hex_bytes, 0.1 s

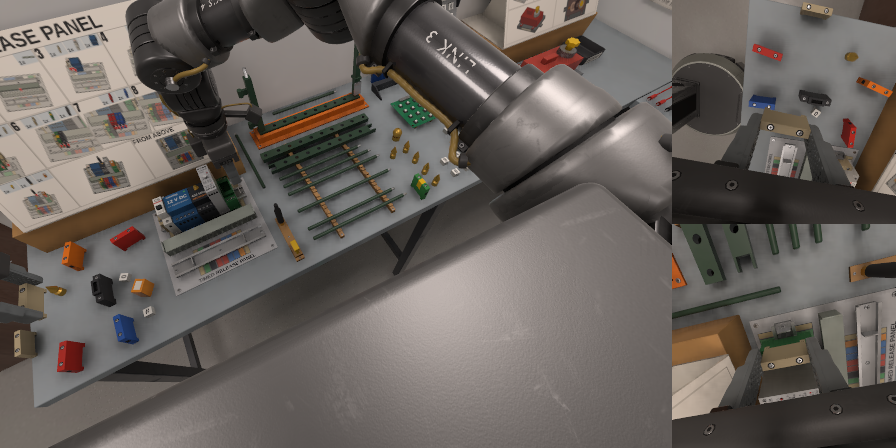R -230 500 411, 0 100 1, 48 1 -88, 47. L -441 416 108, 0 100 0, -44 0 90, 47. Base. Camera 1388, 0 88 48, 100 0 0

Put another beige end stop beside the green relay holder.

80080587F800800800B11800800800800800800AFF800800800
